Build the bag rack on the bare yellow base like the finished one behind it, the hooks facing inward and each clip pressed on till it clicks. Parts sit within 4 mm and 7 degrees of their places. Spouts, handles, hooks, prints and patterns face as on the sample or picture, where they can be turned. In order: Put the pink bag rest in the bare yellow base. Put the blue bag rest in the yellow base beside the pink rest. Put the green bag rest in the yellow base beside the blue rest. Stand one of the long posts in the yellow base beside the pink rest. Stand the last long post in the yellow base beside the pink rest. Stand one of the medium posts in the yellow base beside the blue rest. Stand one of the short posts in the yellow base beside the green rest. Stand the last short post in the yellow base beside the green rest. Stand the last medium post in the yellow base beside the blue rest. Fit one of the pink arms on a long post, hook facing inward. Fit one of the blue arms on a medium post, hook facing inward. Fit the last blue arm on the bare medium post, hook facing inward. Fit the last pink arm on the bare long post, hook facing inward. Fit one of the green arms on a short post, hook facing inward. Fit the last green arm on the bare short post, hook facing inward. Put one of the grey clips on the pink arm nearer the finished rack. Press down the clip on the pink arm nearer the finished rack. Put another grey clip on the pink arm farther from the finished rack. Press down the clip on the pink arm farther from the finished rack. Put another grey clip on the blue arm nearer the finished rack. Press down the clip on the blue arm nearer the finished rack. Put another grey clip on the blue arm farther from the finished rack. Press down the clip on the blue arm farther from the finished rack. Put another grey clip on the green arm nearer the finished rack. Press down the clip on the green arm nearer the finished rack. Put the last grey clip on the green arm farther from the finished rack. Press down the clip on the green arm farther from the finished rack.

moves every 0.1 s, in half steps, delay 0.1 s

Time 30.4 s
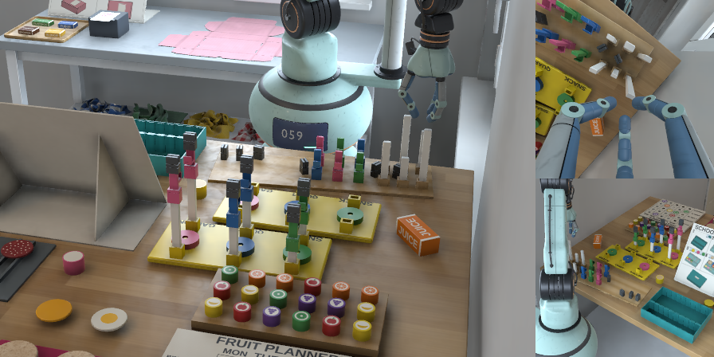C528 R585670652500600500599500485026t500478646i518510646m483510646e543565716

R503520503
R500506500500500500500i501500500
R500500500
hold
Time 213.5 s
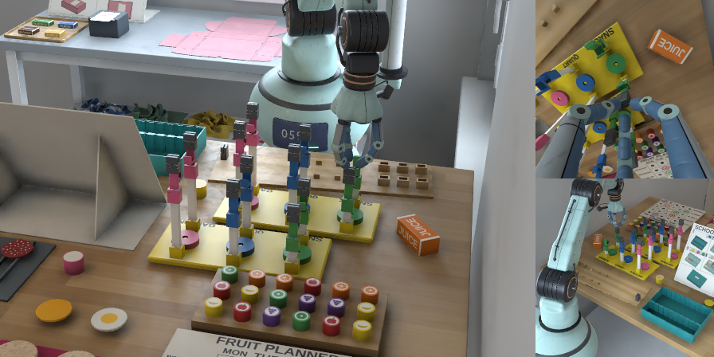C528 R541673602497600500528501404016t500485646i514508646m485509646e533589685

R498500501t500505500i496498500m503498500
R498500501t500505500i496498500m504498500
R498500501t500504500i496497500
Rt500505500i496497500m504498500
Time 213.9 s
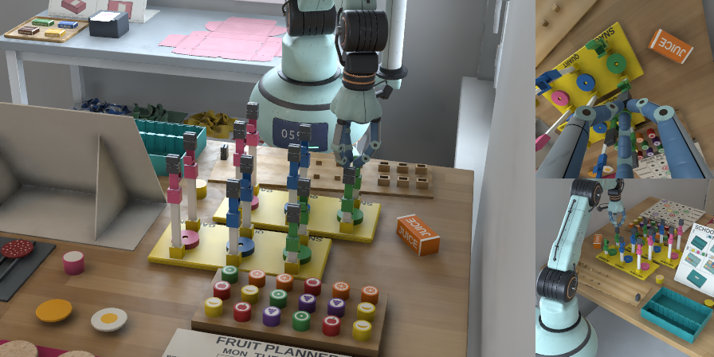C528 R541673602497600500528501404007t500491647i510506647m488507646e533589685

Rt500505500i495497500m504498500
Ri495497500m504498500
Rm504498500
Rt500502499m504497500
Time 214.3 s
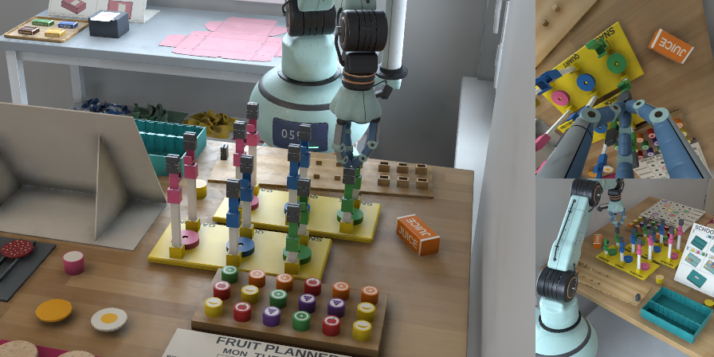C528 R541673602497600500528501404000t500494648i507505648m492505647e532589686

R500504500t500503499i496497498m502499499
R500506500t500506497i492495495m505497497
R500510500t500506497i493495496
R500512500i493495496
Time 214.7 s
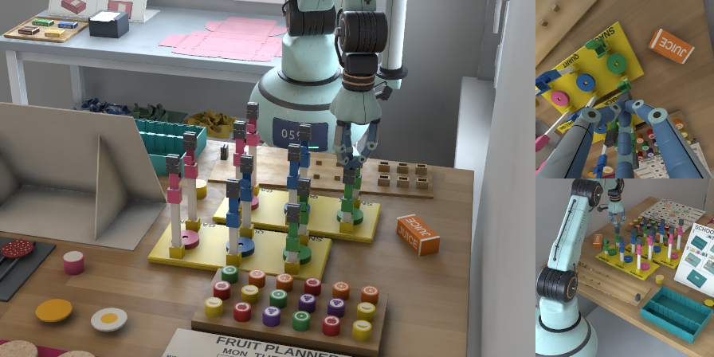C528 R541674602497600500528501404000t500494648i506504648m493504647e533589685

R500518500
R500526500
R500530500t500509495i489493493m509495494
R499534498t500513493i484490490m514492491
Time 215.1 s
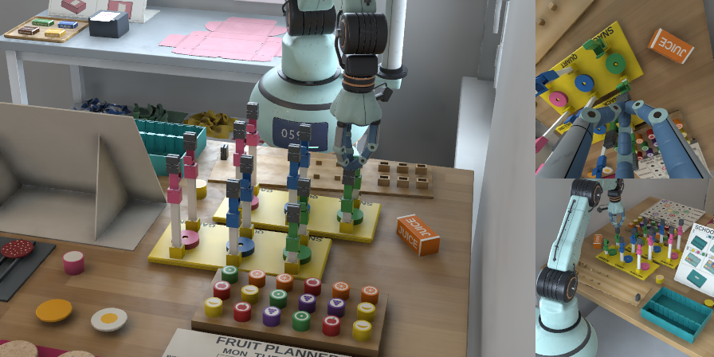C528 R541675602497600499528500404000t500494647i505504647m492504647e533589685

R497536499
R497534499
R497526499
R497516499
R497504499
